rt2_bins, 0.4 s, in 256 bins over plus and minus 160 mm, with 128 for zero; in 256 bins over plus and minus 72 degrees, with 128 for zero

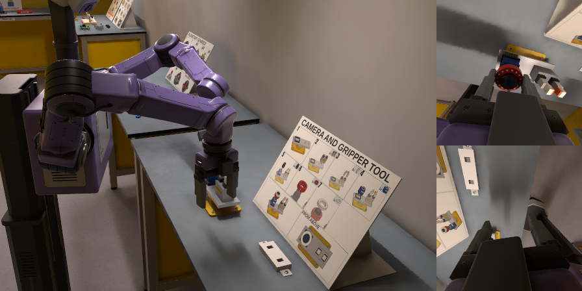R 439 -300 152, 0 0 -100, -87 -50 0, 80. L 450 -27 137, 1 0 -100, 36 -93 1, 57. Base. Camera 354 -1289 723, 8 91 -40, 100 -8 1

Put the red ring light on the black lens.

0 128 128 128 128 128 128 37 128 128 133 128 128 128 128 128 128 128
